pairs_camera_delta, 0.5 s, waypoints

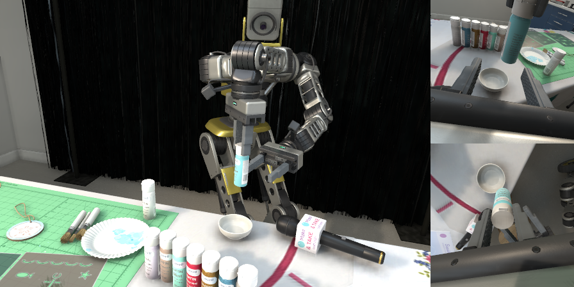R 63 9 763, -3 94 34, -37 -32 87, 31. L 115 74 827, -67 39 -63, -74 -25 63, 63. Camera 481, 3 -94 -34

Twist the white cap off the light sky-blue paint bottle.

R: position x=+48 y=-13 z=+29 rotation rx=+0.2 ry=+6.8 rz=+2.2 grip=-8 | L: position x=+0 y=+0 z=+0
